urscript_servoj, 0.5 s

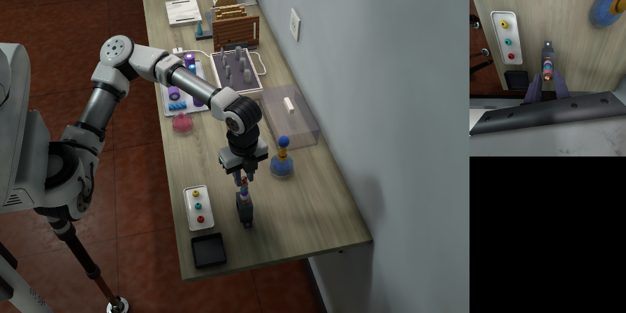R joints -64 112 82 116 67 88 -157, 662 16 161, 0 1 -100, 97 25 0, 24. Torso joints 566. Camera 521 -637 1020, 12 64 -76, 98 -21 -3
servoj([-1.1141, 1.9571, 1.4304, 2.0160, 1.1685, 1.5277, -2.7445])
rq_move(199)
set_torso([0.566])

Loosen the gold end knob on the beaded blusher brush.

servoj([-1.0881, 1.8092, 1.3423, 2.0185, 1.2619, 1.6655, -1.6704])
